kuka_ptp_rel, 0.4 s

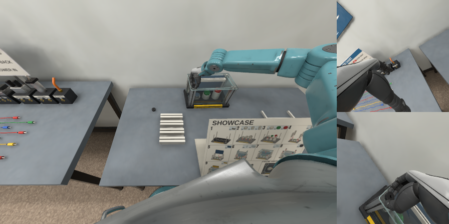R joints 99 59 -109 93 61 -47 52, 577 -351 966, 0 0 -100, 100 -5 0, 19, tips 14 29 124, 23 63 124, 6 62 124. L joints 67 70 -18 118 77 -105 34, 423 377 1213, 0 0 -100, -100 0 0, 96, tips 15 12 123, 21 -106 124, 4 -106 125. Torso joints 341. Base. Head -20 52. Camera 127 -25 1390, 58 -21 -79, -34 -94 0

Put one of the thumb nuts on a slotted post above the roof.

R: PTP_REL {A1 -2.35, A2 -12.31, A3 2.85, A4 -5.32, A5 -4.95, A6 -30.98, A7 44.85}
R: GRIP(4.0)
L: PTP_REL {A1 -0.32, A2 0.03, A3 -0.05, A4 0.05, A5 -0.14, A6 0.25, A7 0.01}
SET_torso({t1 1.4})
